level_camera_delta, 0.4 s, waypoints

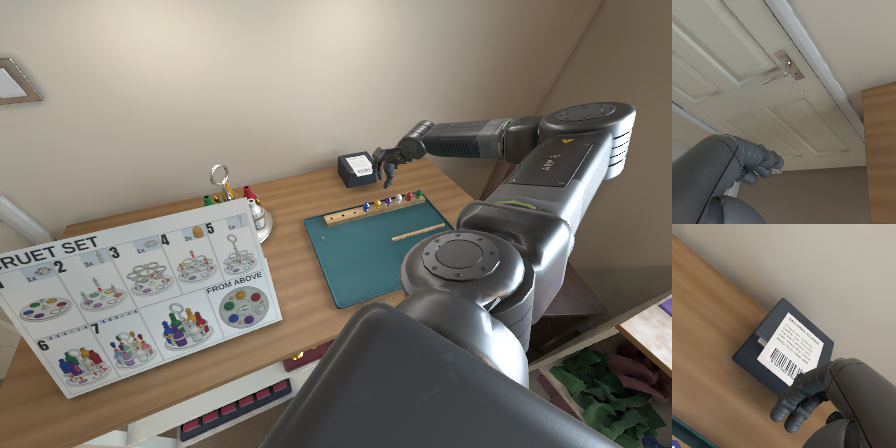R 159 505 662, 1 100 1, -38 -1 93, 32, tips 15 23 124, 24 71 126, 6 70 126, -10 40 66, -22 39 60. L -580 147 78, 0 100 0, 81 0 -59, 96, tips 15 12 123, 21 -106 124, 4 -106 125, -13 -107 122, -28 -104 102. Base. Head -54 46. Camera 605, 1 73 68, 100 -2 0

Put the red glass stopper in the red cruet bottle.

R601525500498504501500t500500500i500500500m500500500r500500500l500500500 L500499500500500500500 B500500500
